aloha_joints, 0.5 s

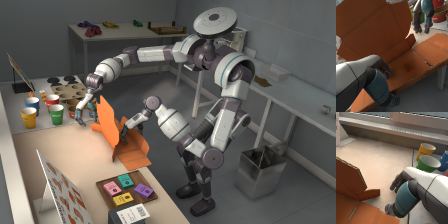R joints 92 56 -72 96 70 -53 49, 788 -241 789, -18 37 -91, 98 -1 -20, 49, tips 21 24 153, 29 92 154, 6 93 154. L joints 57 22 -44 124 8 -101 49, 620 15 782, -1 0 -100, -100 1 1, 65, tips 21 -15 153, 30 -100 154, 6 -101 154. Torso joints 387. Base. Camera 1297 1310 1784, -50 -72 -48, -85 52 11
[0.993, 0.381, -0.770, 2.167, 0.144, -1.770, 0.853, 0.54, 0.021, -0.015, 0.153, 0.030, -0.100, 0.154, 0.006, -0.101, 0.154, 1.605, 0.974, -1.261, 1.674, 1.229, -0.925, 0.857, 0.41, 0.021, 0.024, 0.153, 0.029, 0.092, 0.154, 0.006, 0.093, 0.154, 0.387, 0.000, 0.000, 0.000]

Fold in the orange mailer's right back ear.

[1.023, 0.346, -0.730, 2.067, 0.256, -1.812, 0.821, 0.55, 0.021, -0.015, 0.153, 0.030, -0.101, 0.155, 0.006, -0.101, 0.154, 1.604, 0.971, -1.262, 1.669, 1.229, -0.924, 0.855, 0.41, 0.022, 0.023, 0.153, 0.029, 0.093, 0.154, 0.006, 0.092, 0.154, 0.387, 0.000, 0.000, 0.000]
